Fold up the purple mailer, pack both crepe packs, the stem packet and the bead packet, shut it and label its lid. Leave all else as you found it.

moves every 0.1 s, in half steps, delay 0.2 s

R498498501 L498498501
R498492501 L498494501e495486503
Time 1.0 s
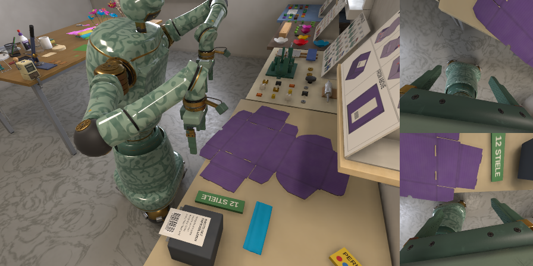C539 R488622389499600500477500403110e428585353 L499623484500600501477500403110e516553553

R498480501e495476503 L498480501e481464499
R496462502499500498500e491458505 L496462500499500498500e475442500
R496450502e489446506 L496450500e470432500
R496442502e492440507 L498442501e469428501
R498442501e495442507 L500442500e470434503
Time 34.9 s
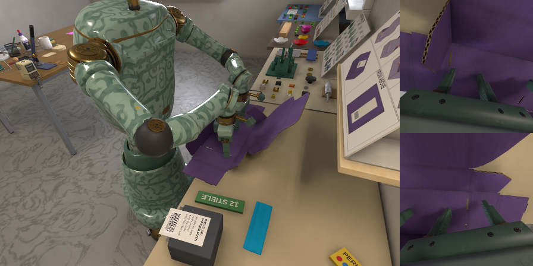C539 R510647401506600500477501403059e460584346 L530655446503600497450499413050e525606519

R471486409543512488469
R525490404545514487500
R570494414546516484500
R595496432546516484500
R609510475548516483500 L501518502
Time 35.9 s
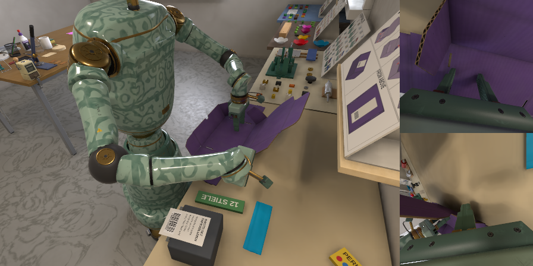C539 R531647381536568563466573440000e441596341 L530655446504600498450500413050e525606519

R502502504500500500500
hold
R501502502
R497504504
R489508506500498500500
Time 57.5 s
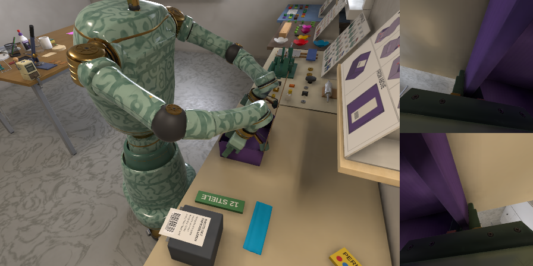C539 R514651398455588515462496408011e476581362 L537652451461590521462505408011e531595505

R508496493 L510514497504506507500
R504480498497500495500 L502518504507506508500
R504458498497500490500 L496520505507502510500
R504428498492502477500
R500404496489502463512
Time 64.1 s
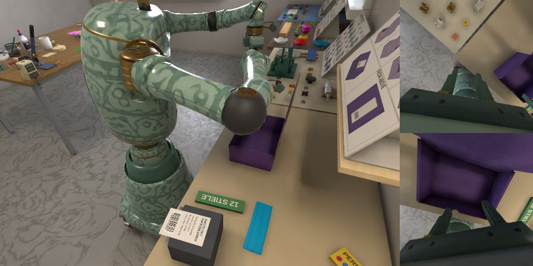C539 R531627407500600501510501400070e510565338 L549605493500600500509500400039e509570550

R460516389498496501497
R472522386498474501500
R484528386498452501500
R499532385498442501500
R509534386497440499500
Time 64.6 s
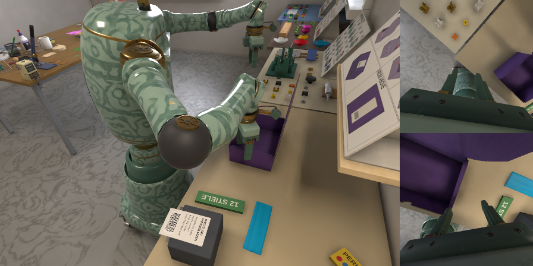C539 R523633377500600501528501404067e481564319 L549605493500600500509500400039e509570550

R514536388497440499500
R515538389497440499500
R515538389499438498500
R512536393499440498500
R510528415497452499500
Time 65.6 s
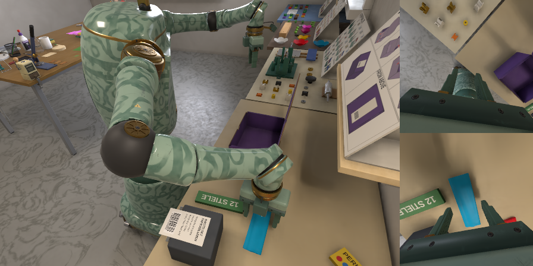C539 R528648332500600500590500456067e465561315 L549605493500600500509500400039e509570550

hold
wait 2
R501498502
hold
hold
R498500501
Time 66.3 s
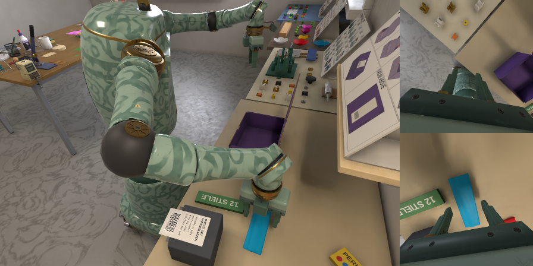C539 R529648332500600500590500456067e466561315 L549605493500600500509500400039e509570550

hold
R497508499500498500496
R495524496500494500500
R494534494500494500496
R495532496
R497522499500500500496
hold
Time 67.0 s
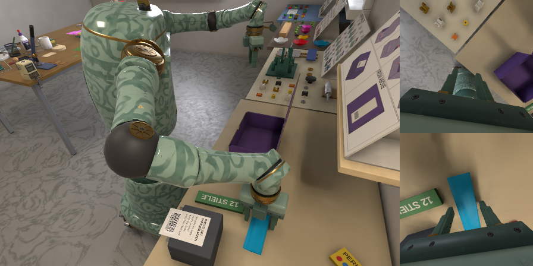C539 R528653331500600500591500459059e467562315 L549605493500600500509500400039e509570550

R500500500500500500496
hold
R500500500500500500496
hold
R500500500500500500496
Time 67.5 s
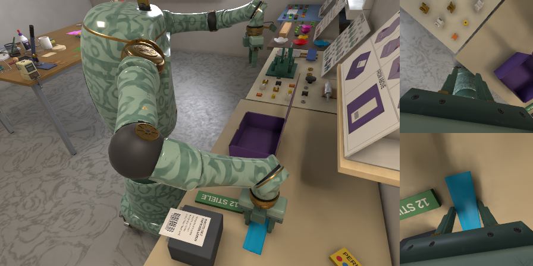C539 R528655331500600500591500459049e468563316 L549605493500600500509500400039e509570550

R499490507
R500474521
R494458544
R484444570
R474440587
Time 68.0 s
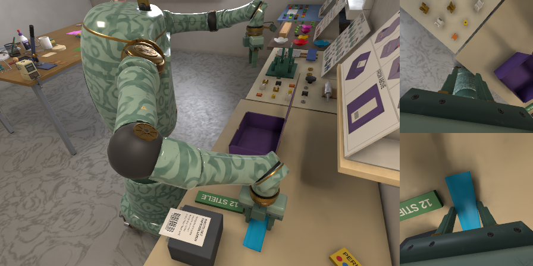C539 R528652335500600500591500459049e467562315 L549605493500600500509500400039e509570550

R467444593
R467450595
R472452599
R486460603
R505470609e583520519
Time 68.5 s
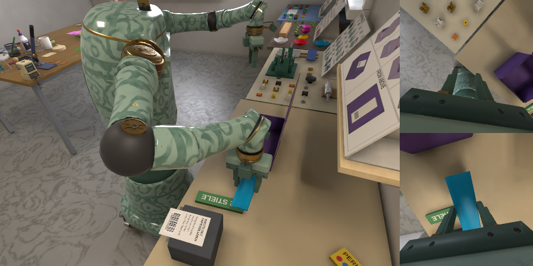C539 R520636361500600499591499459049e468561315 L549605493500600500509500400039e509570550

R525480609
R541488605
R546496605
R549496603502500499500
R551496602
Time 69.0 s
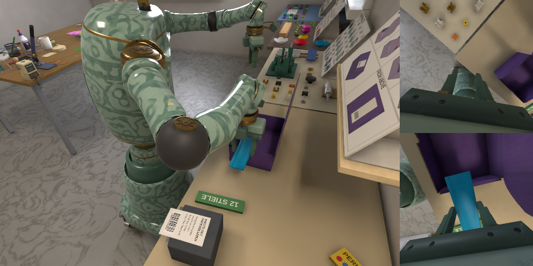C539 R526631387499600499591500459049e495567326 L549605493500600500509500400039e509570550

R551498602
R546502589
R536502567
R521500539
R508498514
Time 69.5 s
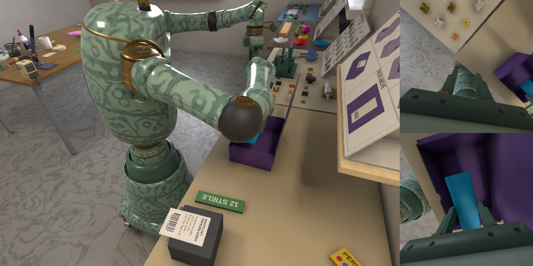C539 R539631413499600499591500459049e517569346 L549606493500600500509500400039e509570550

hold
R500500500
hold
R498508501
R497524499
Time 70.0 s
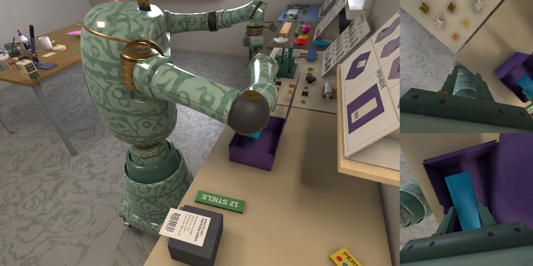C539 R541631416500600500591500459049e518569348 L549605493500600500509500400039e509570550

R500550500500502500500
R501576502
R501584502
R498574501
R498550501
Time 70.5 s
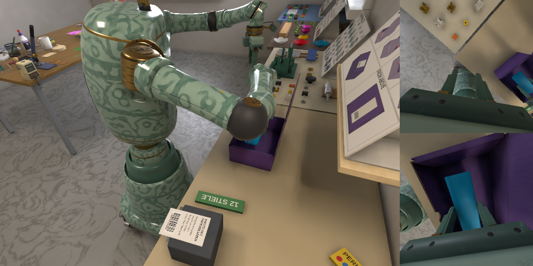C539 R541647417499600500591501458049e518578350 L549606493500600500509500400039e509570550

R497528499
R499512498500500500517
hold
hold
hold
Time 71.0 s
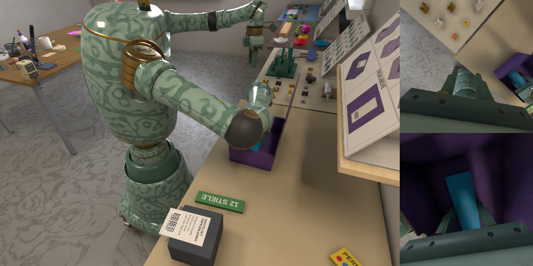C539 R541654417499600500591500458064e517582351 L549605493500600500509500400039e509570550

hold
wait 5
R496474497
R494448489
R482432462
R469426435500500500500
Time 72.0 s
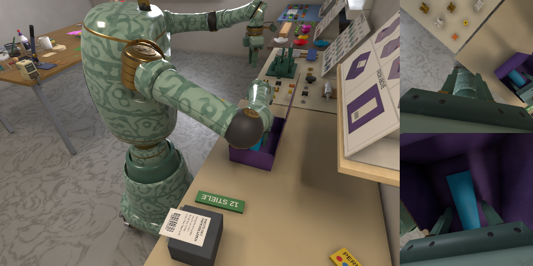C539 R540649416500600500591500458066e517579349 L549605493500600500509500400039e509570550

R459428416
R455434408
R456438406
R456438403
R454442400498498501500
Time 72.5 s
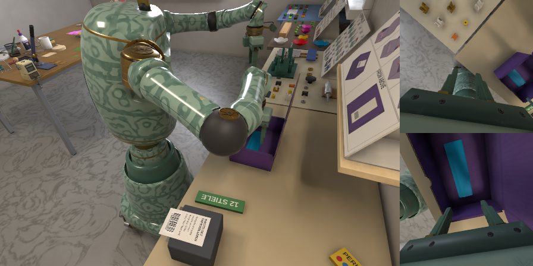C539 R531630394500600500591500458066e500567329 L549605493500600500509500400039e509570550

R458448398498496501500
R473466392498494501500
R488490386499492503500
R504512382499492503500
R515530385500492500500
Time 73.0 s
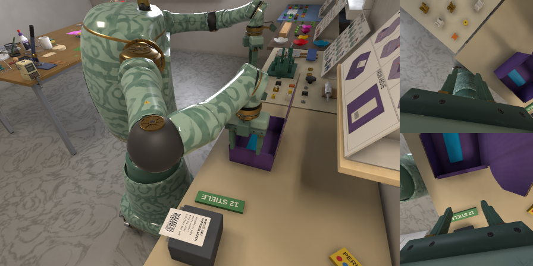C539 R523620366500600500593500462066e470560316 L549605493500600500509500400039e509570550

R519538385499492498500
R520538387497494499500
R520538387497494499500
R523540387497492499500
R523540387500492500500
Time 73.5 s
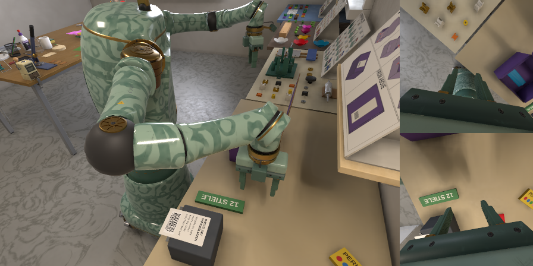C539 R528629335500600501595500469066e460559315 L549605493500600500509500400039e509570550

R521538388500492500500
R523538387497494499500
R523540387
R523542387499498498500
R523540392
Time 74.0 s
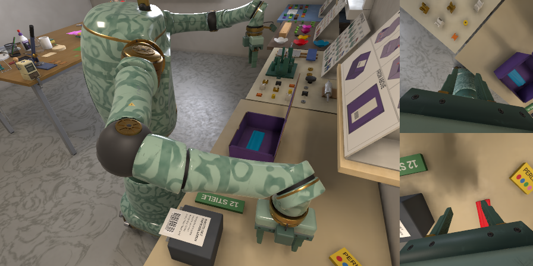C539 R534640305499600501597501474066e467561315 L549605493500600500509500400039e509570550

R519534414e563520516
R513524440
R511510469
hold
hold
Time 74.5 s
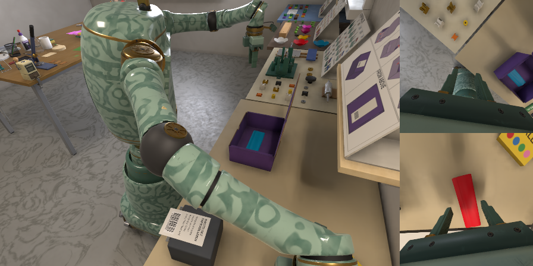C539 R538648285500600501597501475066e480566319 L549605493500600500509500400039e509570550

R500498500
R500502500497500499496
R497516499
R496530497500502500496
R499534498
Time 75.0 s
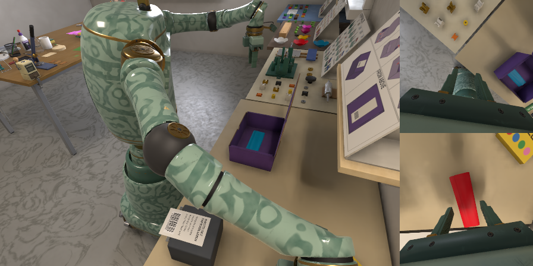C539 R538649285500600500597500475062e481567319 L549605493500600500509500400039e509570550

R500528500500500500496
R498514501
R498504501500500500496
hold
R500498500500500500496
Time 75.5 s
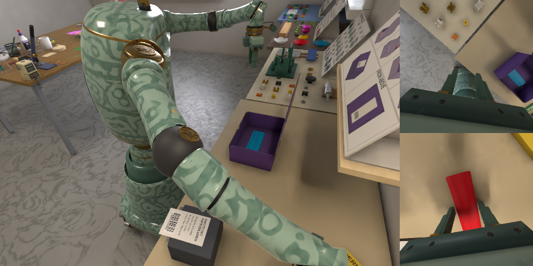C539 R538655284500600500597500474050e483569320 L549605493500600500509500400039e509570550

R500498500
hold
R497498504500500500506
R494490522
R491478546
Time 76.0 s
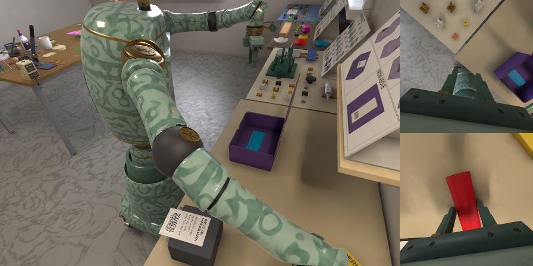C539 R538655285500600500597500474049e483569320 L549605493500600500509500400039e509570550

R486464574
R480456597
R477454608
R476456611501504502500
R474462612
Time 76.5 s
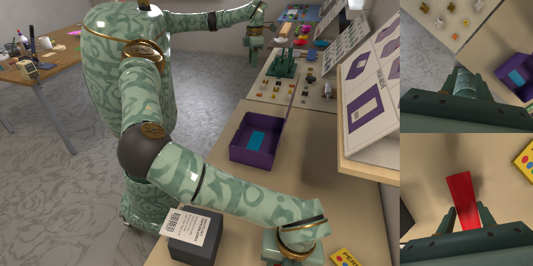C539 R534646305500600499597499474049e468562316 L549605493500600500509500400039e509570550

R471466614503504501500
R468470613503506501500
R468474613501506502500
R468478613501504502500
R468478617503504501500
